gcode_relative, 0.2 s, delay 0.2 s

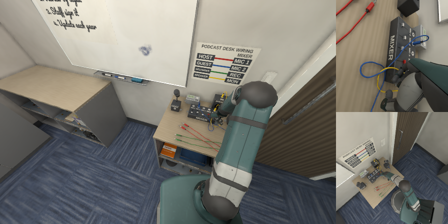R 550 -237 77, -14 -49 -86, 88 35 -34, 13, tips 18 27 106, 17 67 108, 6 43 74. Base. Camera 19 172 790, 67 -1 -74, -2 -100 0

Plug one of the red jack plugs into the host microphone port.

G91 G1 X0.3 Y17.1 Z0.2 A3.6 B-3.4 C-6.6 S12.9
